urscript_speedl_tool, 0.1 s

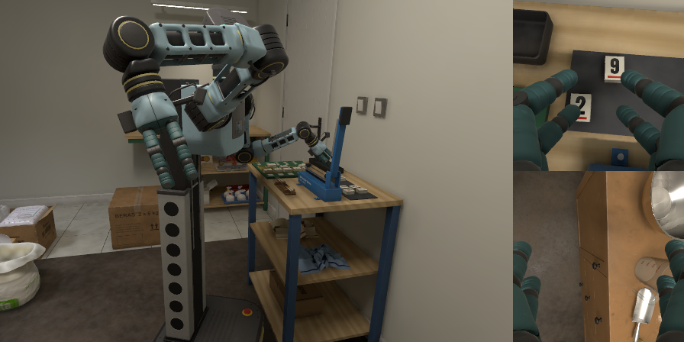R -122 147 491, 37 91 -20, 22 -30 -93, 112, tips 19 -66 131, 19 66 131, -19 66 131, -19 -66 131. L 369 367 1538, 64 73 24, 34 1 -94, 36, tips 19 27 131, 19 -26 131, -19 -25 131, -19 25 131. Base. Camera 468, 1 27 96, 100 -2 0

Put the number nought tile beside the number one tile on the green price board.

speedl(in_tool([0.000, 0.000, 0.000, 0.00, 0.00, 0.00]), a=5) # right
rq_move(0) # right
set_thumb([0.000, 0.000, 0.000]) # right
set_index([0.000, 0.000, 0.000]) # right
set_middle([0.000, 0.000, 0.000]) # right
set_ring([0.000, 0.000, 0.000]) # right
speedl(in_tool([-0.003, 0.228, 0.031, -0.02, -0.04, 0.01]), a=5) # left
rq_move(172) # left
set_thumb([0.000, 0.000, 0.000]) # left
set_index([0.000, 0.000, 0.000]) # left
set_middle([0.000, 0.000, 0.000]) # left
set_ring([0.000, 0.000, 0.000]) # left
set_base([0.000, 0.000, 0.00])
